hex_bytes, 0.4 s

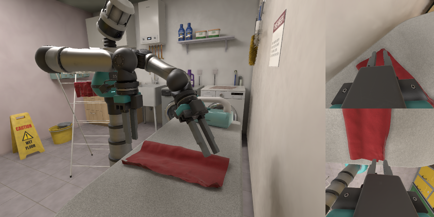R -103 205 465, 0 100 0, -44 0 -90, 20. L 118 213 383, 32 75 -58, -88 0 -48, 20. Camera 1174, -1 24 97, 100 3 0

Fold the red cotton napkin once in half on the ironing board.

82F6A296E800800800BEC6DF7CC8957FB731807BF9
